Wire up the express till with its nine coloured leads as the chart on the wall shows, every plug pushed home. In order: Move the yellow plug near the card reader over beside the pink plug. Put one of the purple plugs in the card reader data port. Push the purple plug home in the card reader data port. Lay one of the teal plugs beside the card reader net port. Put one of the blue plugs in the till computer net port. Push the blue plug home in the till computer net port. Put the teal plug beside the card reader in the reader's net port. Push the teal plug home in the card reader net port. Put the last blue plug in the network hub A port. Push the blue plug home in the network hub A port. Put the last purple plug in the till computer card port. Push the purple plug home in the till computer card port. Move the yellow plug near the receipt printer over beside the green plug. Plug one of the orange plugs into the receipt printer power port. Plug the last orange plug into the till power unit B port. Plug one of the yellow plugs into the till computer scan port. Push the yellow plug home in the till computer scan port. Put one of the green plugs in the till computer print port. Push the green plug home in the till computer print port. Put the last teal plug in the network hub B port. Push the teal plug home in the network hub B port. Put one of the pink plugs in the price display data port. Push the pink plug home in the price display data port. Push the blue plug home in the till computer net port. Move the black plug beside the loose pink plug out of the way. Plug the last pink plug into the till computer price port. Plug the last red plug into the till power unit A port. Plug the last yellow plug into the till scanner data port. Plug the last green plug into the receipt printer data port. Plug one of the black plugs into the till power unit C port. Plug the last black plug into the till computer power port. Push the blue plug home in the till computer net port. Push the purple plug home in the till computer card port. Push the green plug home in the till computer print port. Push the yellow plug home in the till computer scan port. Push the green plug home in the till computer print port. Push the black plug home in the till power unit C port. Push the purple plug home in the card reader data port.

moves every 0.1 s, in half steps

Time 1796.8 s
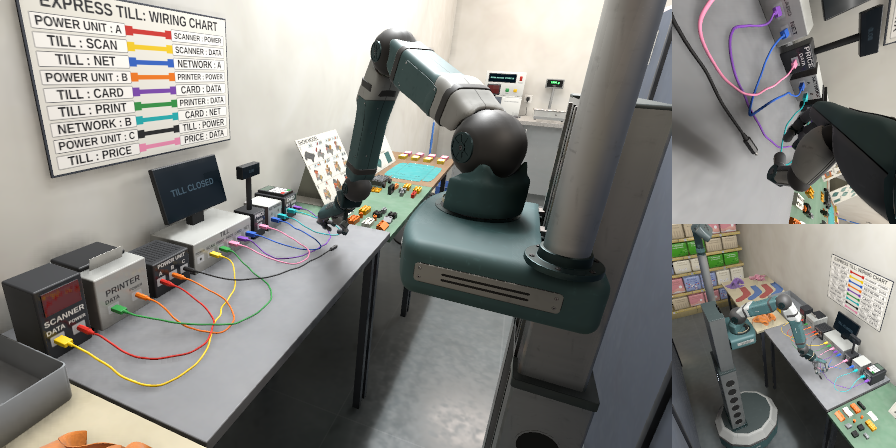C521 R507622553527586543415500552011t517529606i518565608m506544574e531491489

R520516514
R507506504503498497500
hold
hold
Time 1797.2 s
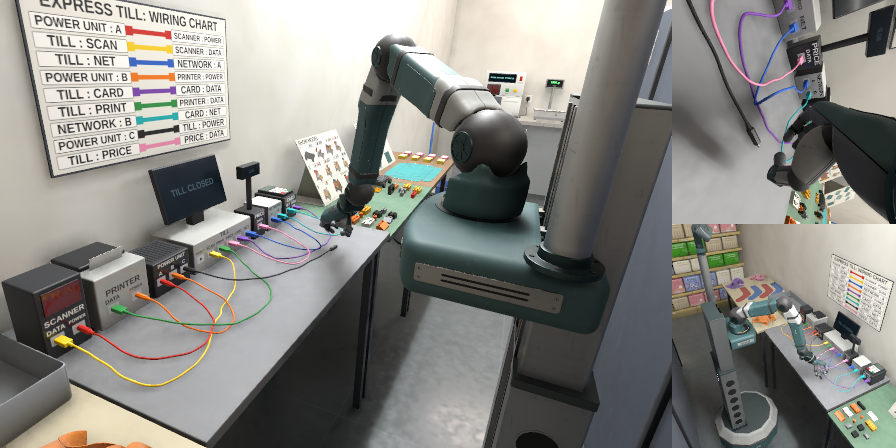C521 R508623554528584546414501551011t517529606i518565608m506544574e532494491

R494512491497502503500
R488526484495502505500
R485532481495502505500
R487534481495502505500
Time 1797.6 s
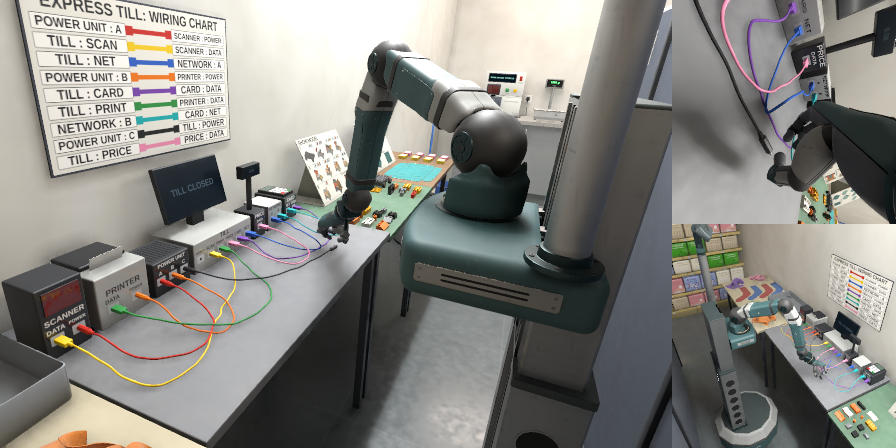C521 R506629551526586543415500552011t517529606i518565608m506544574e530497491

R490532486
R494528493
R498522499
R498518499
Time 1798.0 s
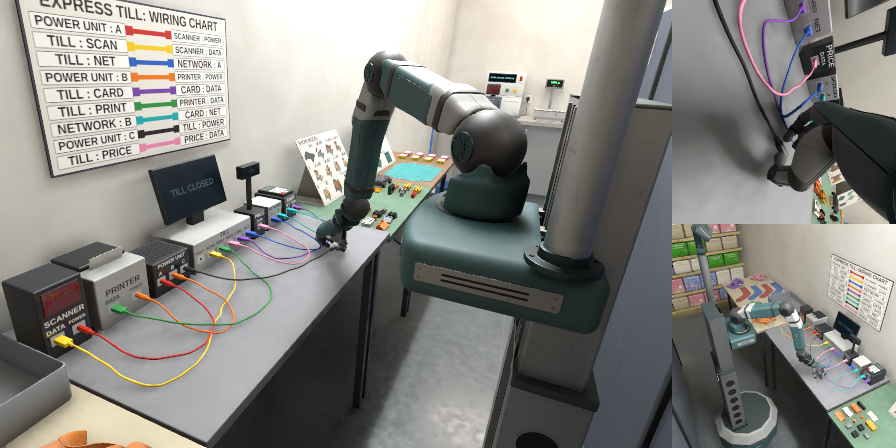C521 R505634550526587543415500552011t517529606i518565608m506544574e529502492

R498510500
R500504500
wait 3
R500500498
hold
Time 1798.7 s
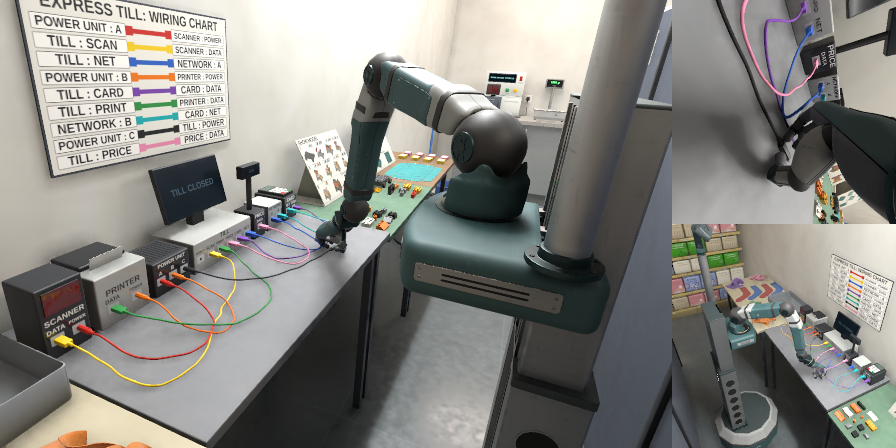C521 R505635550525587543415499552011t517529606i518565607m506544574e528503493

hold
hold
Rt500505500i500495500
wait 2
Ri500495500
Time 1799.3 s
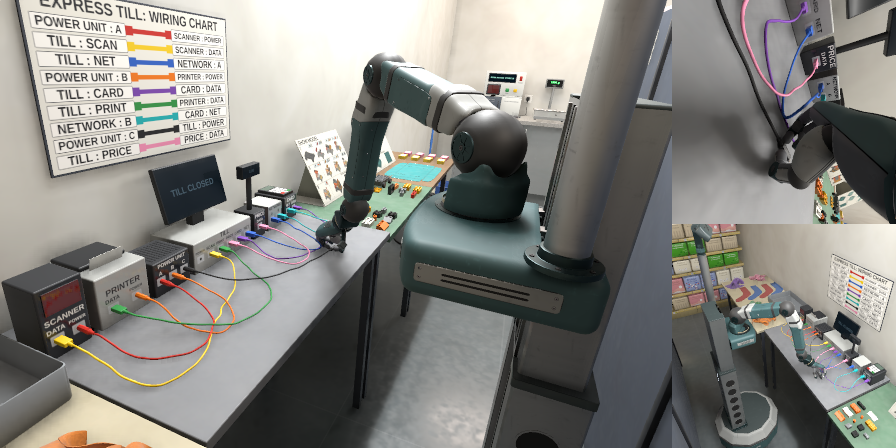C521 R505635550525587543415499552005t517533606i518561608m506544574e528503493

Ri500495500
Rt500497500
Rt500498500i500500501
Rt500501499i500499499
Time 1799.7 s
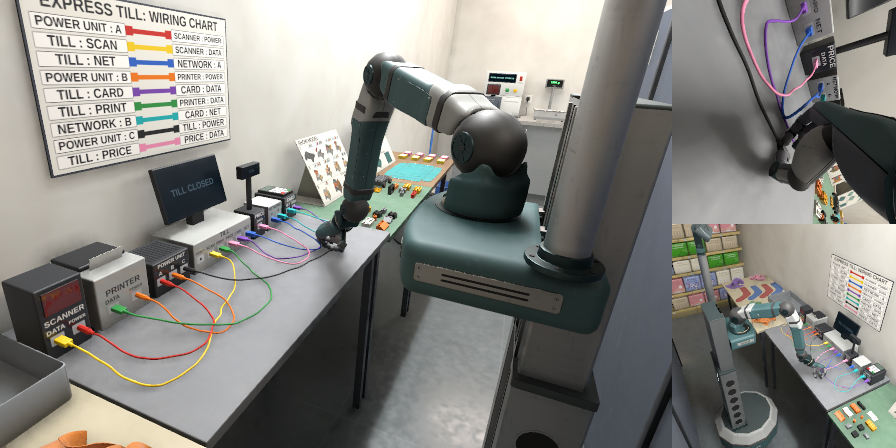C521 R505635550525587543415499552004t517532606i518557608m506544574e528503493

Rt501505498i501497498m500500497
Rt501506498i501495498
Rm500500497
Rm500500497
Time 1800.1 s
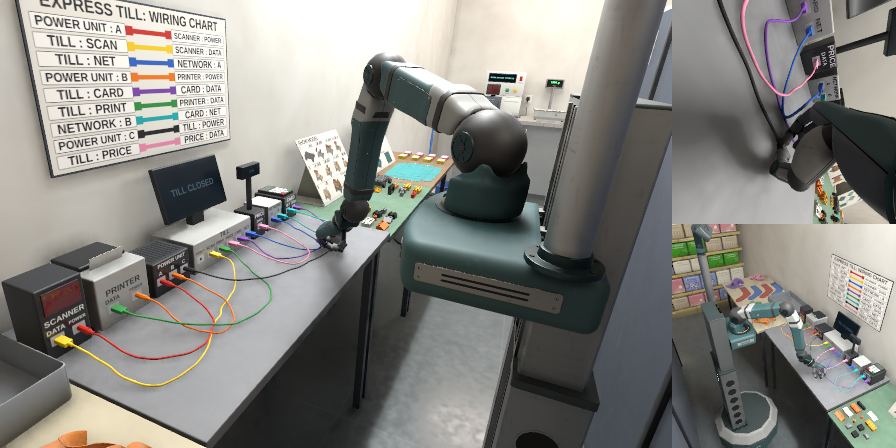C521 R505635550525587543415499552002t518534606i519557607m506544571e528503493

Rm500500497
Rm500500497
Rm500500497
Rm500500497
Rm500500497
Rm500500497
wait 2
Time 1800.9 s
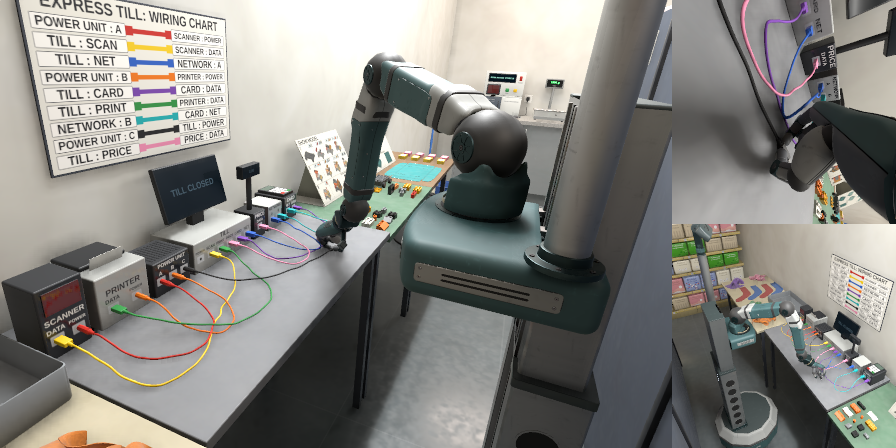C521 R505635549525587543415499552002t518534606i519557608m506544564e528503493

R502502501503496497500m500501498
R500500500513488493500
R500500500520484491500
R500500500522482488500
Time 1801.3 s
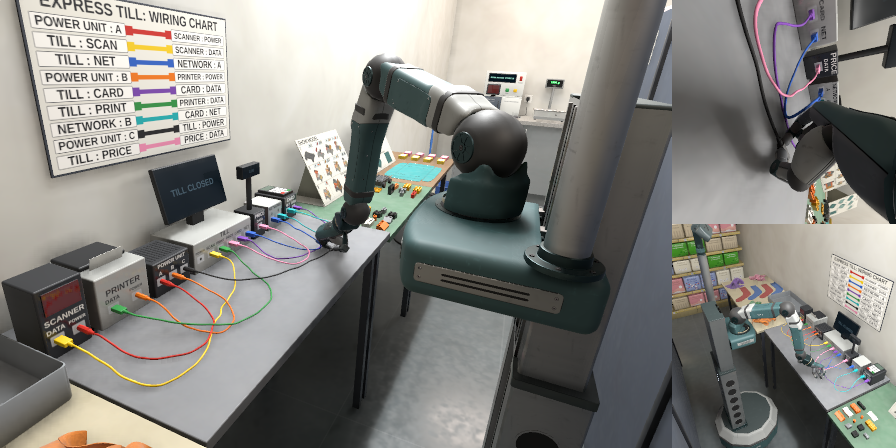C521 R505635550526583549412499547002t518534606i519557608m506545562e528504493

R500500500518486489500
Rt500503499m500500501
Rt500502499i500497499m500500502
Rm500499503
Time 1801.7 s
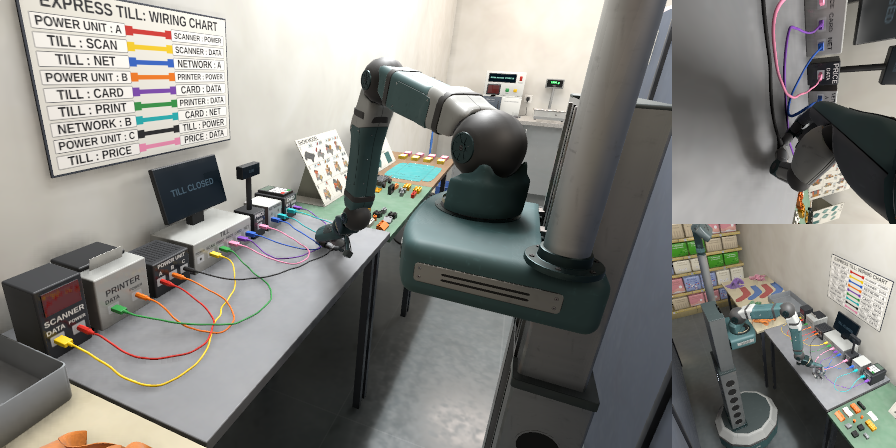C521 R505634550526576559408500540002t518534606i519557608m506545563e527506493

Rm500499503
R500500500500500500500
Rt500504498i501496498m500500502
Rt501508496i502492495
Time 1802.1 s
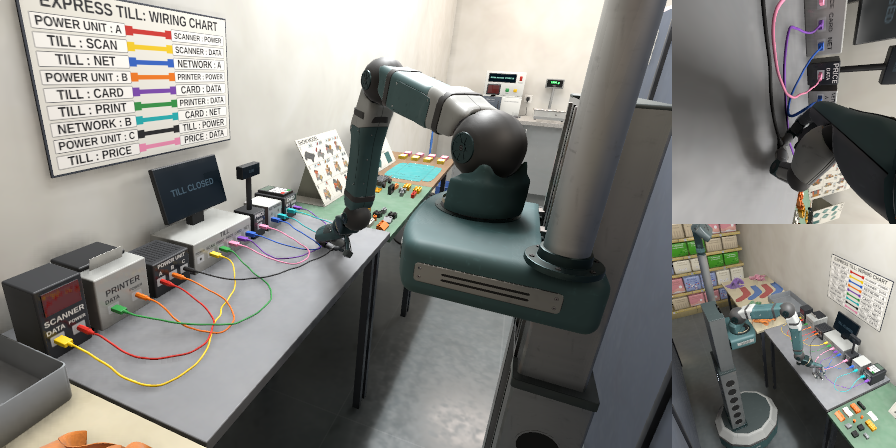C521 R505634550526576559408500540002t518534606i518557608m506544566e527506493

Rt502513493i503487492m500501500
R502490500t502515493i503486492m500500498
R502478500m500500497
R500472500t501515492m500500497
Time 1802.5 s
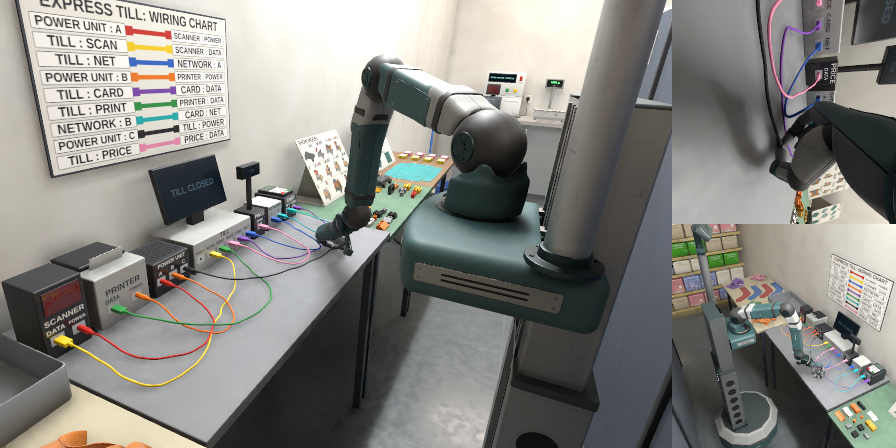C521 R505633550526576559408500540001t518534607i518557608m507544565e528503492

R500474500i503486491
R500484500m500501499
hold
hold
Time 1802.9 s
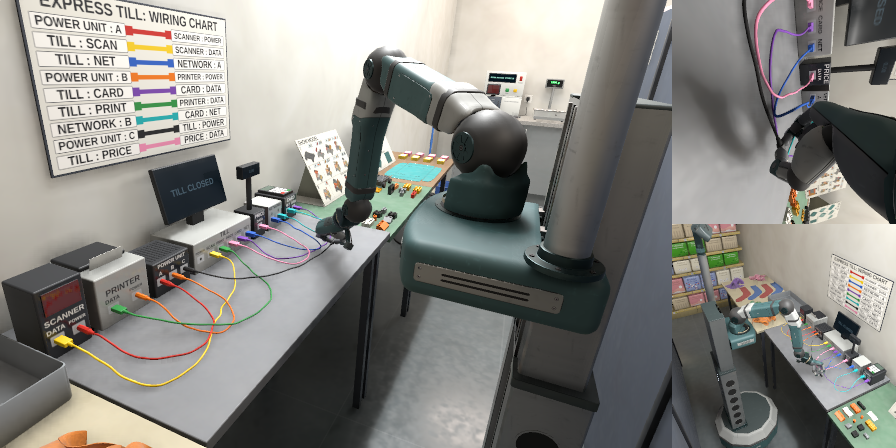C521 R505629550526576559408500540002t518534607i519557608m506545563e528500491

R500500500
R498496499
R487482491501494496500
R475466482500486490500
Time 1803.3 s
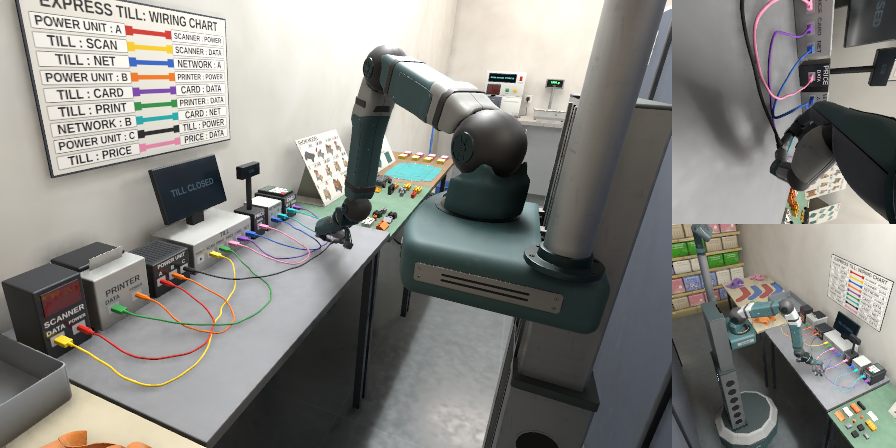C521 R504627549526576560408501538002t518535607i519557608m506545563e527499491

R460452473499480486500
R450448463500474482500
R439458455499466478500
R432474449500462473500
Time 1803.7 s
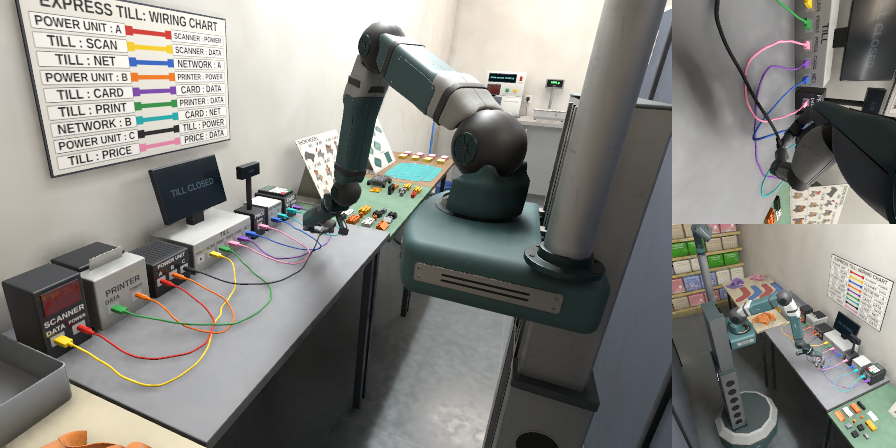C521 R493617542524573564403514520002t518535607i519557608m506545563e523488483

R424488445501456471500t502515491
R419498442500452469500t502518489i503483489
R417502440500452469500t502516490i503485490
R419502438501450471500
